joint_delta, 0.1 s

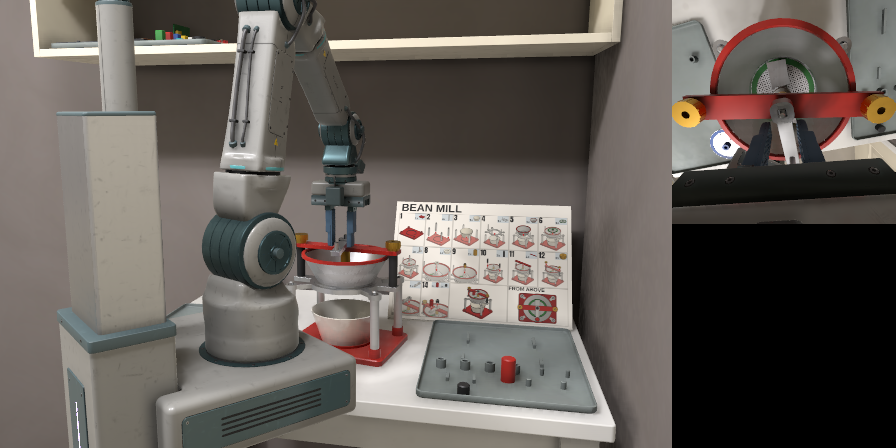R joints -11 5 20 127 -3 48 -1, 365 179 234, 0 0 -100, 55 -83 0, 30. Torso joints 489. Base. Camera -402 -861 495, 58 80 -17, 81 -59 0

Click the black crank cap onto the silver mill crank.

R503485500491508523491500 B500500500
